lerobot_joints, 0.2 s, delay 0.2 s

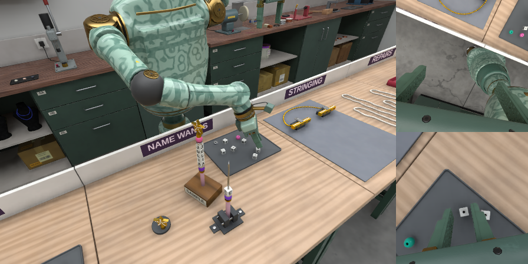R joints 78 7 -103 83 -142 64 29, 493 69 54, 32 28 -91, 67 -74 1, 29. L joints 22 133 0 130 162 -93 56, 283 350 395, 0 0 -100, 0 -100 0, 110. Torso joints 371. Base. Camera 858 -472 564, -65 48 -59, 63 78 -7
{"right_j1.pos": 78.4, "right_j2.pos": 7.5, "right_j3.pos": -103.1, "right_j4.pos": 83.1, "right_j5.pos": -141.8, "right_j6.pos": 64.1, "right_j7.pos": 28.7, "right_grip.pos": 26, "left_j1.pos": 22.0, "left_j2.pos": 133.5, "left_j3.pos": -0.4, "left_j4.pos": 130.4, "left_j5.pos": 162.0, "left_j6.pos": -92.6, "left_j7.pos": 56.3, "left_grip.pos": 100, "t1.pos": 371.1, "forward.pos": 0.0, "left.pos": 0.0, "turn_left.pos": 0.0}

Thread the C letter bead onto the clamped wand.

{"right_j1.pos": 76.1, "right_j2.pos": 7.1, "right_j3.pos": -103.3, "right_j4.pos": 80.6, "right_j5.pos": -142.2, "right_j6.pos": 61.8, "right_j7.pos": 28.3, "right_grip.pos": 26, "left_j1.pos": 22.0, "left_j2.pos": 133.4, "left_j3.pos": -0.4, "left_j4.pos": 130.4, "left_j5.pos": 162.0, "left_j6.pos": -92.7, "left_j7.pos": 56.3, "left_grip.pos": 100, "t1.pos": 371.1, "forward.pos": -0.1, "left.pos": -0.1, "turn_left.pos": 0.0}
